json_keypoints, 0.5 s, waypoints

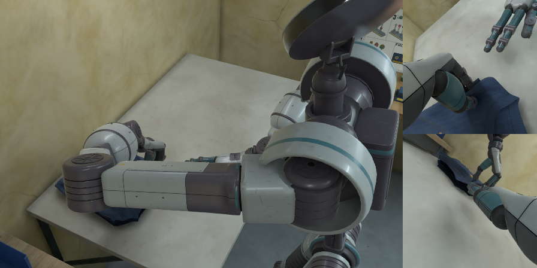R 395 -208 806, 39 4 -92, 86 35 38, 35, tips 72 128 92, 37 177 119, 7 190 125. L 613 -106 866, 2 10 -99, 10 99 10, 18, tips 21 -38 154, 30 -75 155, 6 -77 155. Base. Camera -29 789 1989, 33 -68 -66, -90 -43 -1
{"right": {"points": [348.3, -213.2, 915.8, 371.7, -217.8, 794.9, 419.1, -198.4, 816.1], "thumb": [72.3, 127.9, 91.6], "index": [37.4, 177.4, 119.5], "middle": [6.5, 189.9, 125.5]}, "left": {"points": [610.1, -118.0, 985.0, 614.5, -87.2, 867.6, 610.7, -124.4, 863.8], "thumb": [21.3, -38.0, 153.7], "index": [29.8, -75.4, 155.1], "middle": [6.1, -76.5, 154.6]}, "base": [0.0, 0.0, 0.000]}

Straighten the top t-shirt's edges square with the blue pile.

{"right": {"points": [348.5, -213.3, 915.8, 372.0, -217.8, 795.0, 419.1, -198.5, 816.0], "thumb": [72.3, 127.8, 91.7], "index": [37.3, 177.3, 119.6], "middle": [5.8, 189.6, 126.1]}, "left": {"points": [610.0, -116.9, 983.6, 613.5, -93.1, 865.7, 611.5, -112.8, 863.3], "thumb": [21.3, -49.4, 153.1], "index": [29.9, -62.8, 154.5], "middle": [6.0, -67.0, 153.9]}}
